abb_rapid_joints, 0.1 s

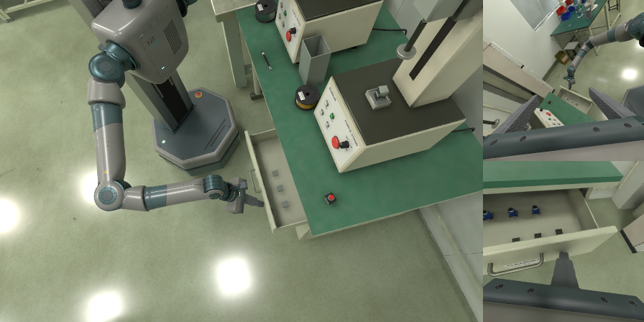R joints 57 56 -70 99 -121 51 21, 713 -316 646, 53 25 -81, 42 -91 0, 0. L joints 100 44 -36 107 -64 87 -22, 493 129 1243, 25 -79 -57, -91 1 -41, 128. Torso joints 516. Camera 879 -504 1721, -28 27 -92, 85 51 -11
T_ROB_R: MoveAbsJ [57.4,55.8,-70.3,99.4,-121.4,50.8,21.4], vmax, fine, tool0;
T_ROB_R: g_MoveTo 0.0;
T_ROB_L: MoveAbsJ [100.0,43.6,-36.3,106.9,-63.9,87.4,-21.7], vmax, fine, tool0;
T_ROB_L: g_MoveTo 128.0;
Set_torso [515.5];

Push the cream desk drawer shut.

T_ROB_R: MoveAbsJ [59.0,48.3,-70.0,93.4,-123.9,51.7,22.1], vmax, fine, tool0;
T_ROB_L: MoveAbsJ [99.9,43.6,-36.3,106.9,-63.9,87.4,-21.8], vmax, fine, tool0;
